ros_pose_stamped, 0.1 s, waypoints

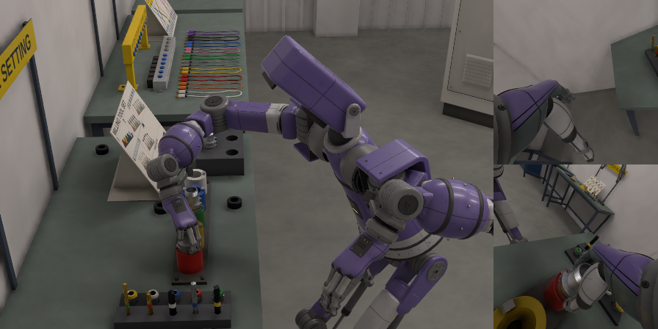R 486 -153 101, -1 0 -100, -12 99 0, 60, tips 14 9 125, 24 84 125, 6 84 125, -10 43 55. L 335 429 322, 0 0 -100, -99 -17 0, 96, tips 15 12 123, 21 -106 124, 4 -106 125, -13 -107 122. Base. Camera 923 1281 1217, -34 -79 -50, -91 40 -1
right_pose: {position: {x: 0.4858, y: -0.1531, z: 0.1008}, orientation: {x: 0.058, y: -0.998, z: 0.001, w: 0.005}}
right_gripper: {position: 0.0601}
right_thumb: {thumb_x: 0.0140, thumb_y: 0.0087, thumb_z: 0.1245}
right_index: {index_x: 0.0240, index_y: 0.0840, index_z: 0.1255}
right_middle: {middle_x: 0.0064, middle_y: 0.0837, middle_z: 0.1255}
right_ring: {ring_x: -0.0100, ring_y: 0.0434, ring_z: 0.0554}
left_pose: {position: {x: 0.3349, y: 0.4289, z: 0.3219}, orientation: {x: -0.765, y: 0.644, z: -0.001, w: 0.001}}
left_gripper: {position: 0.0960}
left_thumb: {thumb_x: 0.0151, thumb_y: 0.0120, thumb_z: 0.1231}
left_index: {index_x: 0.0211, index_y: -0.1057, index_z: 0.1242}
left_middle: {middle_x: 0.0040, middle_y: -0.1062, middle_z: 0.1253}
left_ring: {ring_x: -0.0125, ring_y: -0.1069, ring_z: 0.1215}
base: {forward: 0.0000, left: 0.0000, turn_left: 0.000}

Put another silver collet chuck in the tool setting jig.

right_pose: {position: {x: 0.4858, y: -0.1531, z: 0.1108}, orientation: {x: 0.062, y: -0.998, z: -0.001, w: 0.005}}
right_gripper: {position: 0.0752}
right_thumb: {thumb_x: 0.0150, thumb_y: -0.0012, thumb_z: 0.1235}
right_index: {index_x: 0.0240, index_y: 0.0940, index_z: 0.1255}
right_middle: {middle_x: 0.0064, middle_y: 0.0947, middle_z: 0.1255}
right_ring: {ring_x: -0.0100, ring_y: 0.0414, ring_z: 0.0604}
left_pose: {position: {x: 0.3343, y: 0.4287, z: 0.3226}, orientation: {x: -0.765, y: 0.644, z: -0.002, w: 0.001}}
base: {forward: -0.0008, left: -0.0003, turn_left: 0.000}
